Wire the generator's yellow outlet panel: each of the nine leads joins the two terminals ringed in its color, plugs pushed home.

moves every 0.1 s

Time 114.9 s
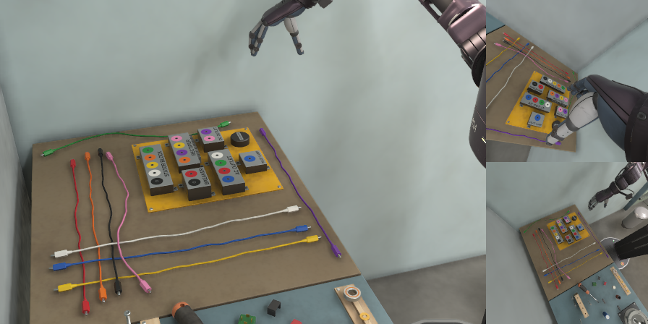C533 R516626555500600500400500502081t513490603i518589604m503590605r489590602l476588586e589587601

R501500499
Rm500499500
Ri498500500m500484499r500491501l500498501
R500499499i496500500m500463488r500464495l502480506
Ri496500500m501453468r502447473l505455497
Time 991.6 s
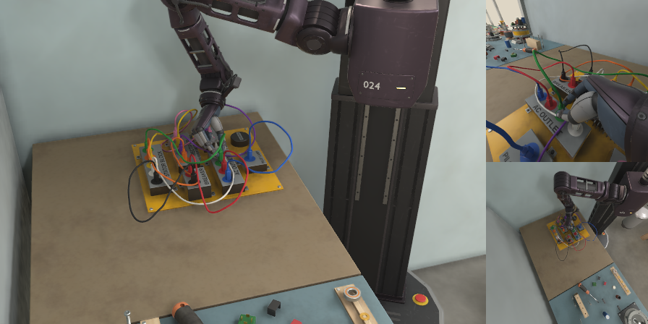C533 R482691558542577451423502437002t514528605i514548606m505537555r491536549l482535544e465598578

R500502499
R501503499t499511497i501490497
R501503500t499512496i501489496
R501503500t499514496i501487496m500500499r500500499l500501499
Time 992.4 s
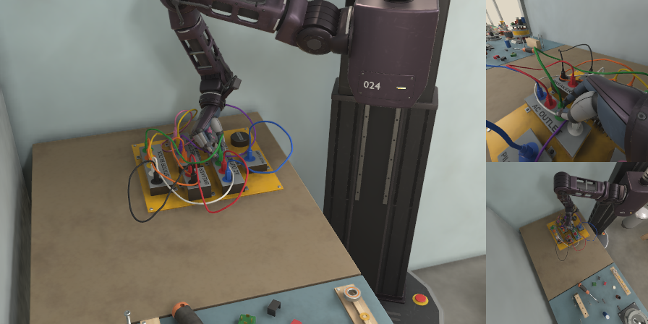C533 R482692558542577451423502437001t515529605i514548606m505537553r491536547l482535543e465599579

hold
R501502500500497500500t500523490i504476489
R501503500500493500500t500525489i504475488
R500503500501490500500
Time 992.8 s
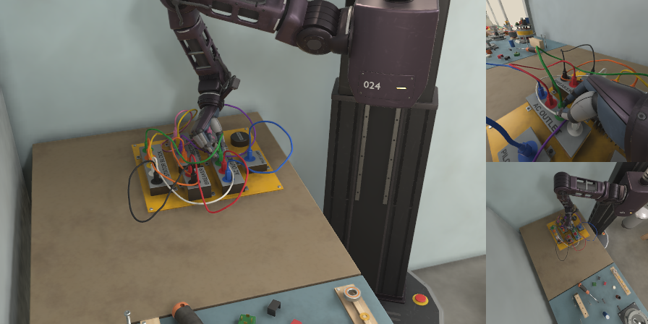C533 R482692558544576453426502433000t516530605i514548606m505537553r491536547l482535543e465599579

R500503500501489500500
R500503500501495499500
R501503501500506499500
R503503502500515500500
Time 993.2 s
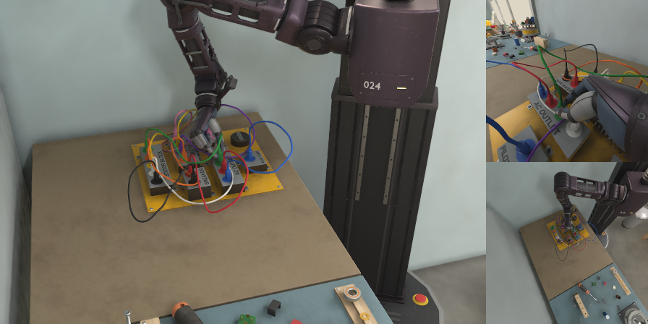C533 R482692558545576454427502432000t516530605i514548606m505537553r491536547l482535543e465598578

R504503503500519500500
R504502503501519500500
R504502502501519500500
R504503500501511500500
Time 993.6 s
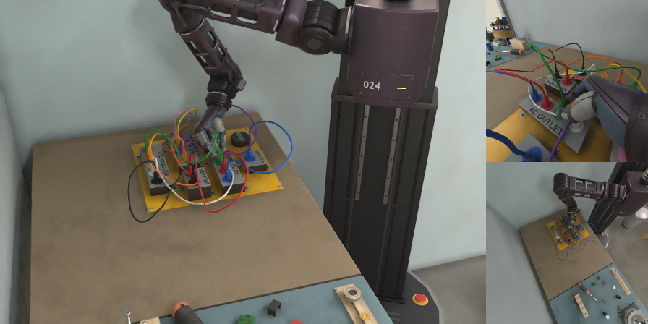C533 R482692559532577445412502452000t516530605i514548606m505537553r491536547l482535543e465601580

R503503499500498499500
R501503498500487499500
R500503498500484500500
R500503499501487500500
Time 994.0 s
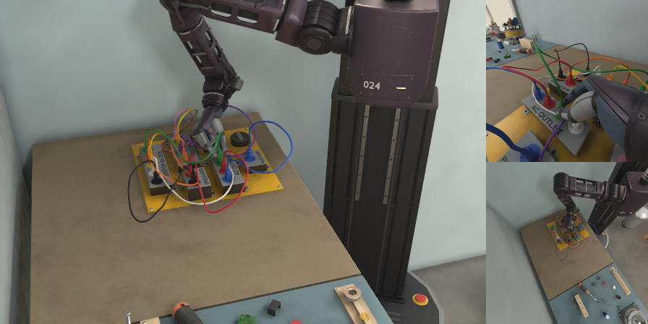C533 R482693559540576449420502440000t516530605i514548606m505538553r491536547l482535543e465600580

hold
hold
R502502500500499500500
hold
R502503501500503500500t500529486i505469484
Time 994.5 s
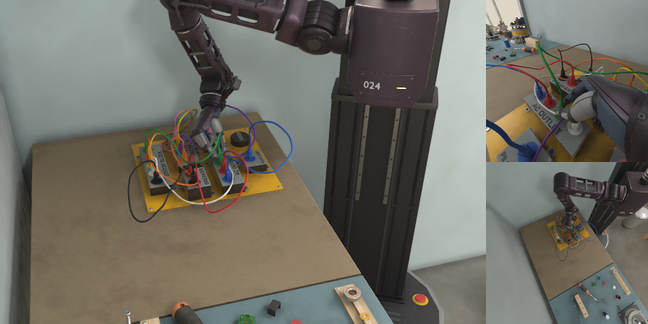C533 R482693559542576451422502437000t516530605i514548606m505538553r491536547l482535543e465599579

R504503501501510499500t500531485i505468482
R505503501501515499500t501531485
R506504502501516499500i506468482
R505504501500509500500
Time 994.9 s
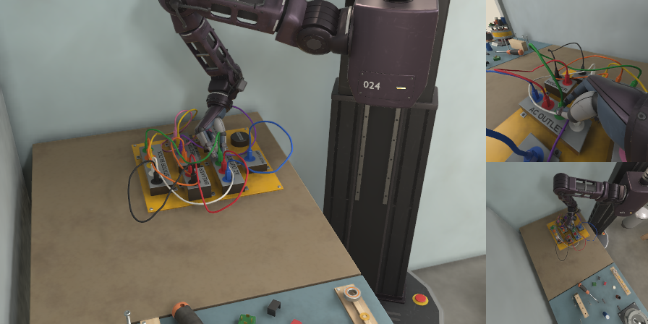C533 R482693559532576444412502452000t516531605i514549607m505538553r491536547l482535543e465601581

R503504500500497500500
R502503499501487500500
R501504499501483499500
R501503499501482499500
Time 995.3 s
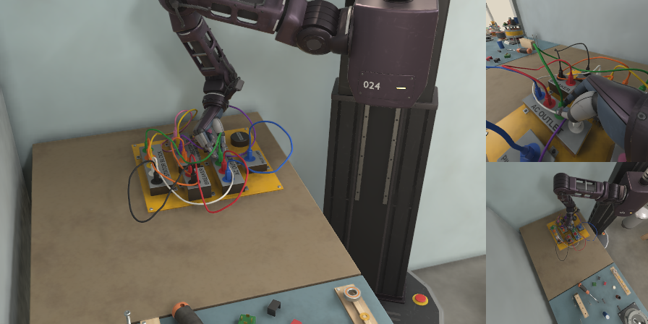C533 R482693559540576449420502440000t516531605i514549607m505538553r491536547l482535543e465600580

R500503499501482499500
R501503500501490500500
R503504501501503500500
R504504502501509499500
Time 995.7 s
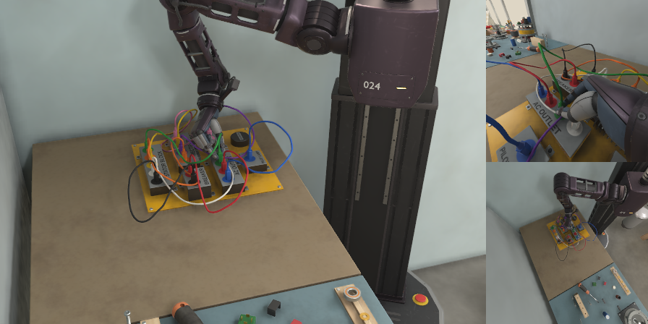C533 R482693558543577452425502434000t517531605i513549607m505538553r491536547l482535543e465599579

hold
hold
R503503501501501500500
R503504501500506500500t501534481i507464478
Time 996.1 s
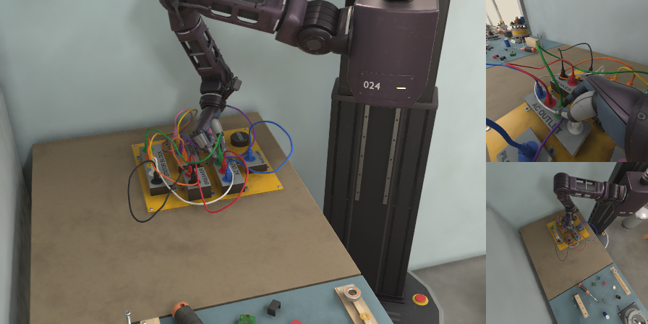C533 R482693559542577451422502437000t517531605i514549607m505538553r491536547l482535543e465600579

R504504502500512499500t501535480i508463477
R504504502501516499500
R504505502501515499500
R503505501501504500500
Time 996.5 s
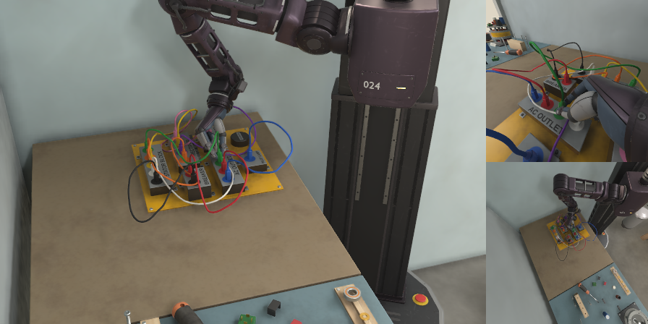C533 R482693559532576444412502453000t517532605i513549607m505538553r491536547l481535543e465602581

R502505500501491500500
R501505499501483499500
R500504498501481499500
R500504498501480499500
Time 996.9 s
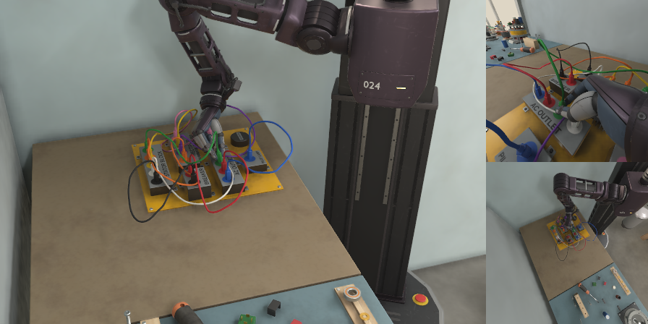C533 R482693559541576450421502438000t518532605i513549607m505538553r491536547l482535543e465600580

R501504499501482500500
R503504500501492499500e499504496
R504504501501502499500e498506498
R505504502501509499500
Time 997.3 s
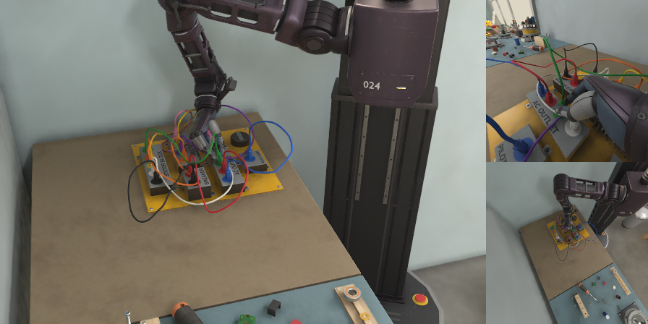C533 R482694558546576455428502430000t519533604i513549607m505538553r491536547l482535543e465600578

R505504502501510500500
R505505502501507499500
hold
hold
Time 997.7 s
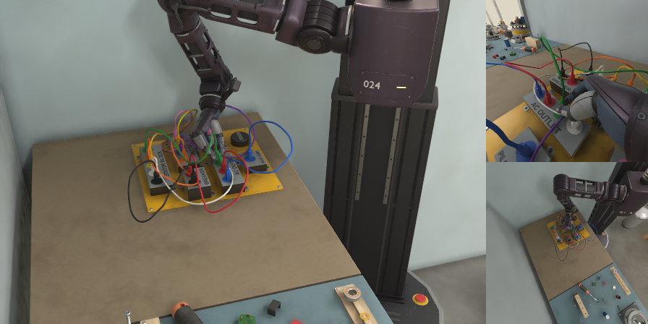C533 R482694559542576451423502437000t519534604i513550607m505538553r491536547l482535543e464601578

R503504501
hold
R504503501t498527485i507465481
R504502501t497523489i506469485
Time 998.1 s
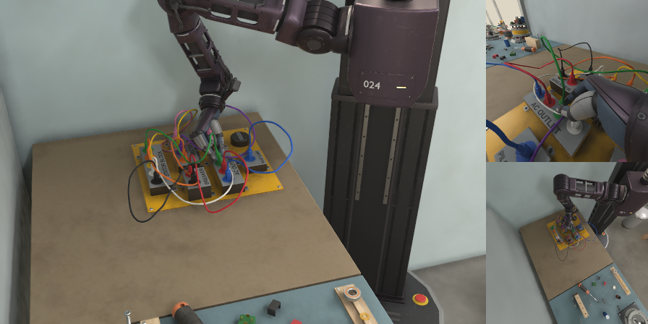C533 R482694559542576451423502437000t519534604i513550607m505538553r491536547l482535543e464601578

R504500500t496520491i505472488
R504499500500500500500t496519492i505474489
R504499500t496517493i504475490
Rt497517493i504476491
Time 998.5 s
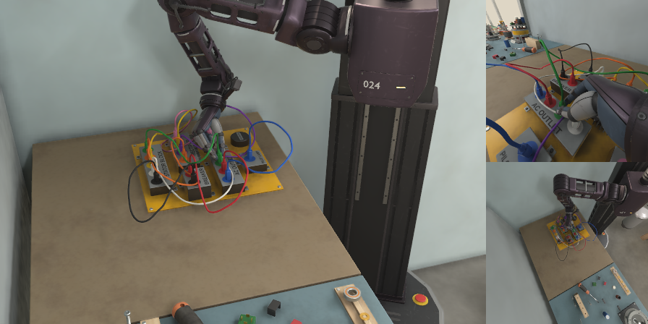C533 R482693559541577451422502437000t517532605i513550607m505538553r491536547l482535543e465600578

Rt498517493i504477491
Ri503478491
Rt498517494
Rt498516494i503479492
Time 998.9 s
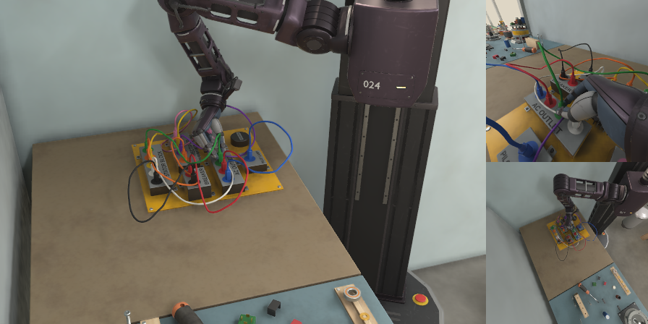C533 R482693559542577451422502437000t516531605i514549607m505538553r491536547l482535543e465600578

hold
hold
hold
hold
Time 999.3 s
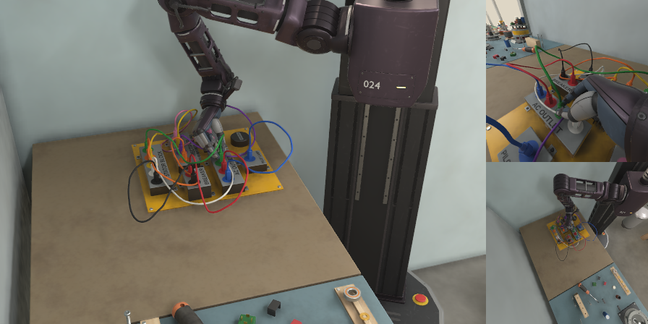C533 R482693559542577451422502437000t516530605i516549607m505538553r491536547l482535543e465600578

R503501501500507500500t500525489i502472487r500500501
R504502501499513502500t502535480i505462477
R503504501498505503500t503536479i506462476
R502505500498491503500i507462476r500500499
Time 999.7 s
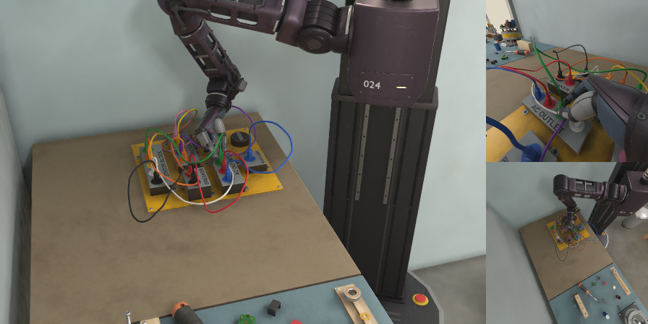C533 R483693559536576446418498443000t515532605i514549607m505538553r492536548l482535543e464602580

R500505499498483503500
R500504499498485502500
R502504500499496501500
R504504501500508500500
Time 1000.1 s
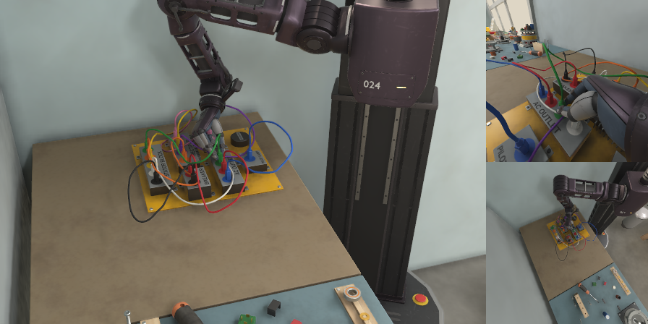C533 R482693559541576450427494432000t517533604i513550607m505538553r492536547l482535543e464602579

R505504502501516500500
R505504501501516500500
R503503500501504499500
R502503499500491499500
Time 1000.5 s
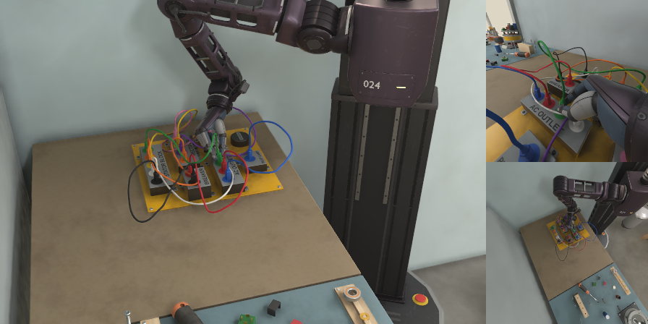C533 R483693559533576445418494443000t518535604i513552607m505538553r492536547l482535543e464604581

R501503499500483499500
R501504500501484500500
R502503500501495500500
R504503501501506499500
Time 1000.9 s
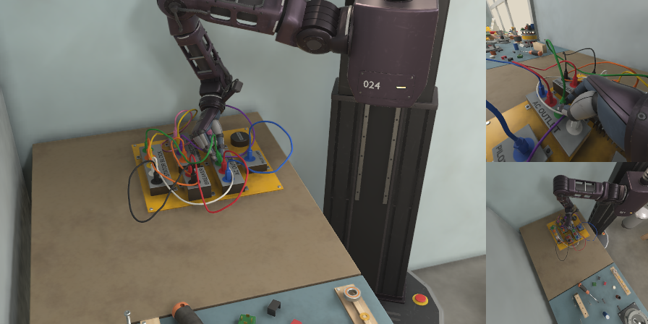C533 R482694559540577449426494433000t519537603i512553607m505538553r492536547l482535543e464603580

R504503501501508499500
hold
Rt499529482
hold
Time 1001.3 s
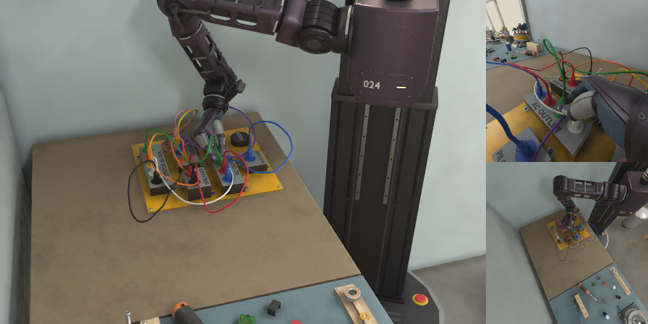C533 R482694559537577447422494437000t519537603i512553607m505538553r492536547l482535543e464603580

hold
R503501500t498523488i508463482
R502500500t497519491i506468486
R502499500t496515493i505471488
R502498500t496514494i505474490
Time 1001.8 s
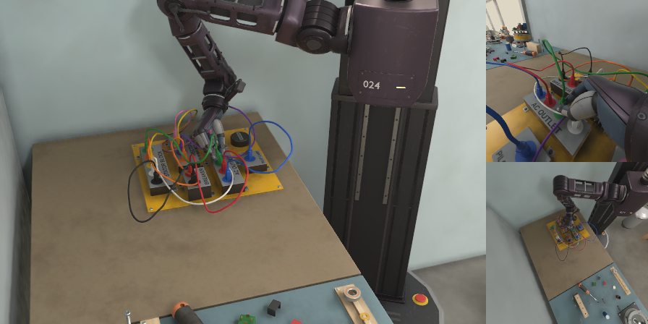C533 R482693559537577448422494437000t519535604i513552607m505538553r492536547l482535543e464603580

Rt496513495i504476492
Rt497512495i504478492
R502500500t497512495i503480493
Rt497513496
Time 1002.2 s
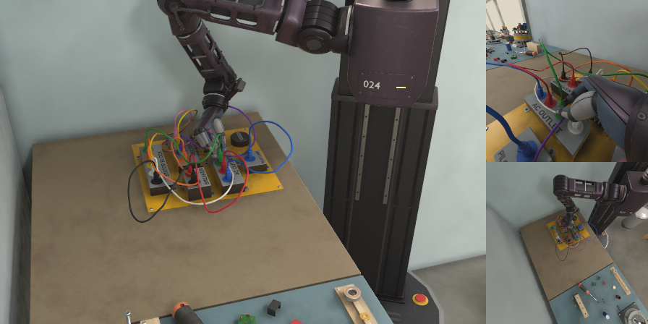C533 R483693559537577448423495437000t516531605i513550607m505538553r492536547l482535543e464603580

Rt497513496i503482494
Ri503483495
hold
R502501500500503500500t499520492i504477491r500500501
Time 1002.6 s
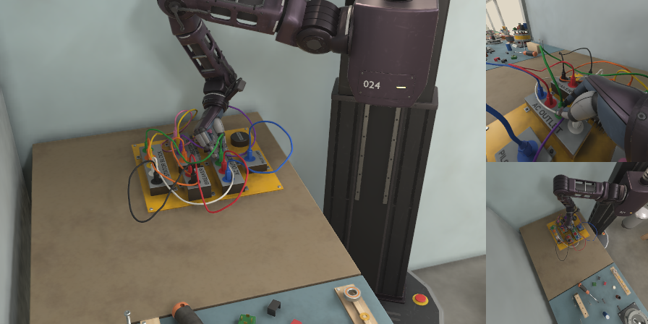C533 R483693559537577448423495437000t516530606i513549607m505538553r492536547l482535543e464602580

R503502500500510500500t500529486i506469484l500500501
R504503500500516500500t501531485i507468483
R505503500500518500500r500500499
Rl501500500
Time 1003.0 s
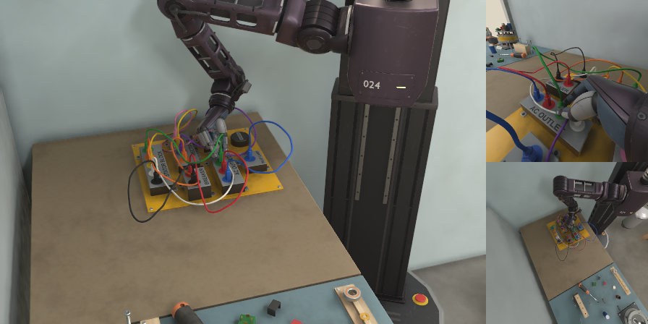C533 R483693559530576443415495448000t516531605i513549607m505538553r492536548l481535543e464605582

R503503499500497499500e501501505
R501503499500485500500
R500503499500480500500
R499503498501479500500
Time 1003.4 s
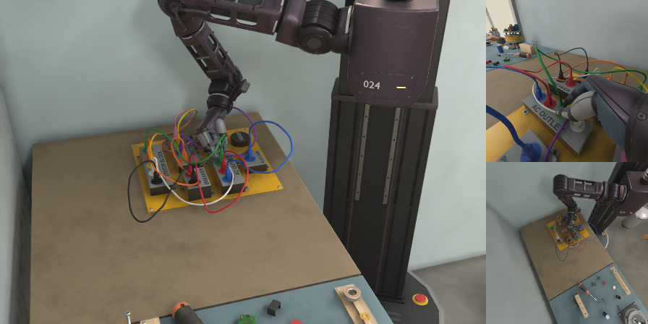C533 R483693559533576444418494444000t516531605i513549607m505538553r492536547l482535543e464603582

R499503498501479499500
hold
R502503500500501500500
R504503501500514500500
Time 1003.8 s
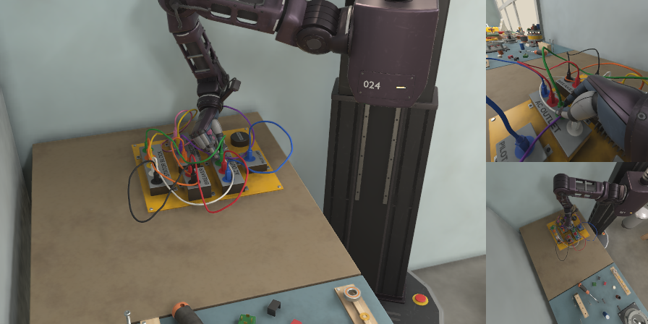C533 R483693558544576452431494428000t517531605i513548607m505538553r492536547l482535543e465602580

R505503501501520500500
R505503501501521499500
R505503500501521499500
R504503500
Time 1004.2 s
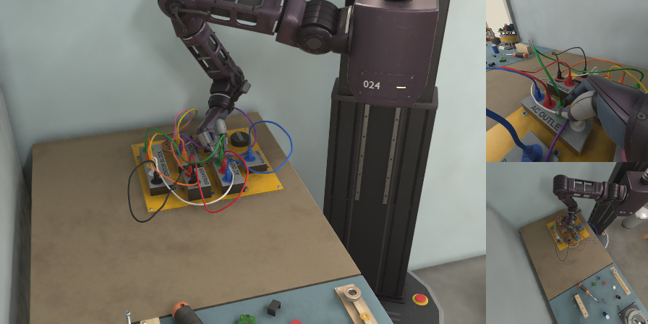C533 R483693559529576442414495450000t516531605i513548607m505538553r492536547l482535543e464605583

R503503500501500500500
R501503500501488500500
R500503499501483500500
R500504499500485500500
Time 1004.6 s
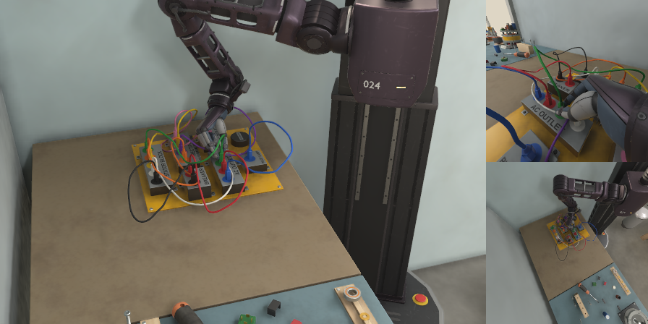C533 R483693559533576445418495443000t516531605i513549607m505538553r492536547l482535543e464604582

hold
R502503500
R502503500501499499500
hold
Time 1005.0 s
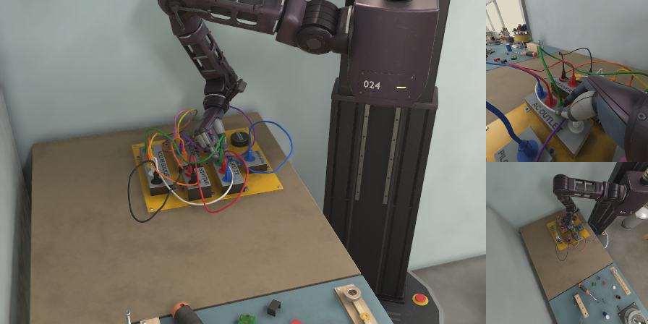C533 R483693559537576447422494437000t517531605i513548607m505538553r492536547l482535543e464603581

hold
hold
Rt501534482i508464480
Rt501537480i508462477
Rt501537479i509461476
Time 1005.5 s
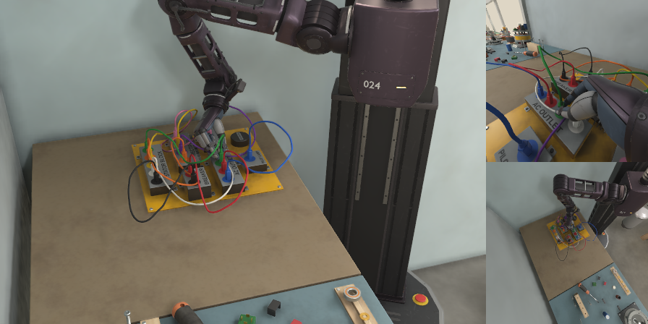C533 R483693559538576447423494437000t517531605i513549607m505538553r492536547l482535543e464603581

hold
hold
R503504499
R503505499501499500500
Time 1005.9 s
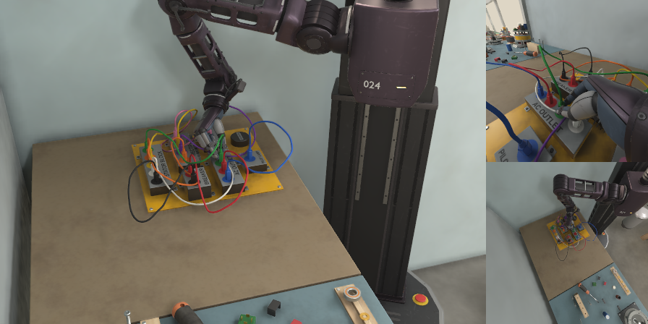C533 R483693559538576447423494437000t517532605i513549607m505538553r492536547l482535543e464603581

R502506499500492500500
R501506499500487500500
R502506499501495500500
R504506500502509499500
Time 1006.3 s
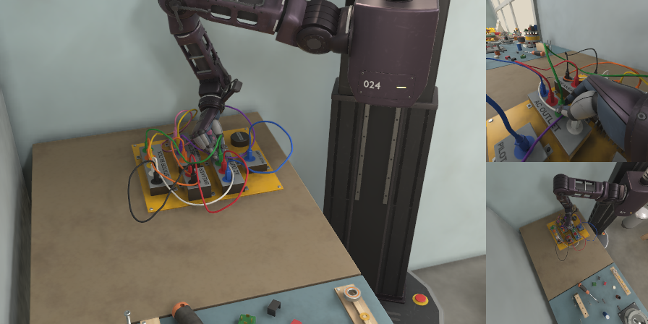C533 R483694559542576450429493430000t519534604i513551607m505538553r492536547l482535543e464603581

R505505501501517499500
R506505501501519499500
R505505500501518499500
R505505500501516499500
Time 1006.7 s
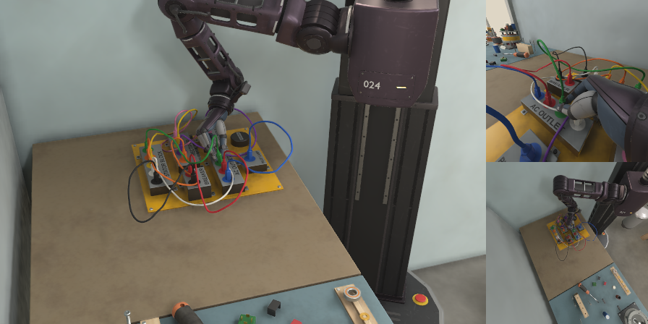C533 R483694559530576442415494448000t519537604i512553607m505538553r492536547l482535543e464605583

R504505500501505499500
R503505500501493500500
R502505499501485500500
R501505499500483500500
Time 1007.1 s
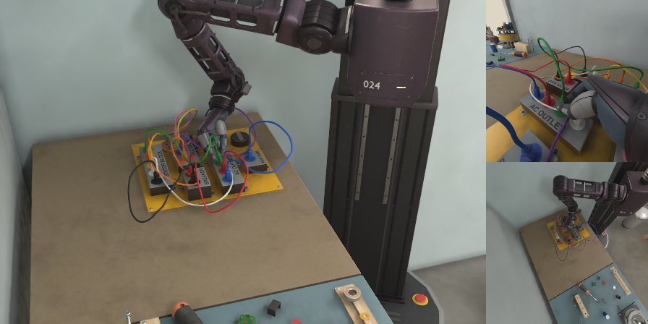C533 R483694559531577444417494445000t520538603i512553608m506538553r492536547l482535543e464605582

R501505499500488499500
hold
R503504499
hold
